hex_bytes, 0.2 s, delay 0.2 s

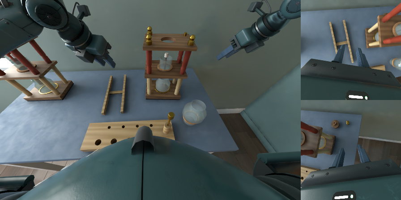R 322 209 429, -20 86 46, 92 0 40, 40. L -169 209 364, 15 86 48, 95 0 -30, 36. Base. Head -3 50. Camera 430, 0 77 64, 100 0 0

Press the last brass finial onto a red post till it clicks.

8B280E8E17CE7A8866ABA800800800800800800AC5800800800800800
